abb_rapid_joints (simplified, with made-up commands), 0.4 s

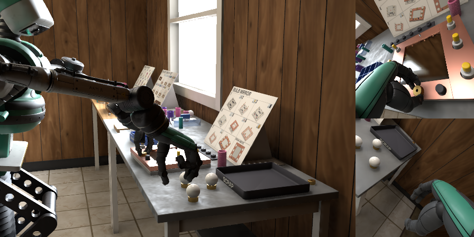R joints 44 104 -48 125 79 -39 24, 439 -368 913, 0 0 -100, 99 17 0, 43, tips 15 18 124, 24 76 126, 6 76 125, -10 40 66, -21 39 60. L joints 93 58 -108 121 38 -78 104, 480 224 813, -1 0 -100, -88 -48 1, 18, tips 16 -29 124, 24 -62 125, 6 -62 126, -10 -40 63, -21 -39 56. Torso joints 227. Base. Camera 189 -1207 1222, 28 94 -19, 96 -29 -1
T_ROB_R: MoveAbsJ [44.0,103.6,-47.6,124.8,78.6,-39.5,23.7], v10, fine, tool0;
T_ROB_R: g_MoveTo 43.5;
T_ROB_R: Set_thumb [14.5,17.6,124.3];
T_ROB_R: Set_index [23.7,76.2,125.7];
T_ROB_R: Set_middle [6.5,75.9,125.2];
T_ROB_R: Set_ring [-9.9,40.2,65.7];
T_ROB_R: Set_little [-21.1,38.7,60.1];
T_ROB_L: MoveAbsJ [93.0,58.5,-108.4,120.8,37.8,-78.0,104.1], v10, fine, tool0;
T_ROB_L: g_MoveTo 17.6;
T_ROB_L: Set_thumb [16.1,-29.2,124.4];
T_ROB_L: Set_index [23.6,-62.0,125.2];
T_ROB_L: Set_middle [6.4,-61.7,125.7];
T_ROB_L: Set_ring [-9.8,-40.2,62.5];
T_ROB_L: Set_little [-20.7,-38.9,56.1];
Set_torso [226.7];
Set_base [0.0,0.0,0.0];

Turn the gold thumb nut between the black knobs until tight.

T_ROB_R: MoveAbsJ [44.1,103.8,-47.5,124.9,78.8,-39.5,23.6], v10, fine, tool0;
T_ROB_R: g_MoveTo 43.2;
T_ROB_R: Set_thumb [14.6,17.4,124.6];
T_ROB_R: Set_index [23.6,76.2,125.7];
T_ROB_R: Set_middle [6.5,76.2,125.6];
T_ROB_R: Set_ring [-9.9,40.1,65.1];
T_ROB_R: Set_little [-20.8,38.6,60.0];
T_ROB_L: MoveAbsJ [100.6,70.8,-116.6,120.1,46.7,-40.8,53.3], v150, fine, tool0;
T_ROB_L: g_MoveTo 1.7;
T_ROB_L: Set_thumb [16.1,-47.6,118.9];
T_ROB_L: Set_index [22.6,-52.8,122.1];
T_ROB_L: Set_middle [5.8,-52.1,121.6];
T_ROB_L: Set_ring [-9.8,-40.2,58.6];
T_ROB_L: Set_little [-20.6,-39.5,52.8];
Set_torso [225.6];
